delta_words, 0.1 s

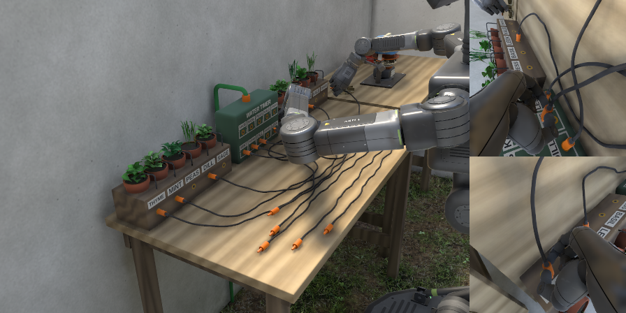R 388 656 1906, -30 67 68, -51 49 -71, 3, tips 18 34 106, 18 58 108, 6 45 63, -10 43 56, -22 41 51. L 119 659 1515, -57 77 29, -55 -9 -83, 3, tips 18 -34 106, 19 -58 108, 6 -45 63, -10 -43 56, -22 -42 51. Base. Camera 1524, -3 44 90, 100 6 0

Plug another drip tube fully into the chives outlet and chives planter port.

R left 13 down 25 away 13 ccw 1 close 3t500504498i501495497m500500500r500499500l501499501 L left 11 down 27 away 13 tipaway 0 close 3t501493497i501507496m500500500r500500500l500500500 B500500500
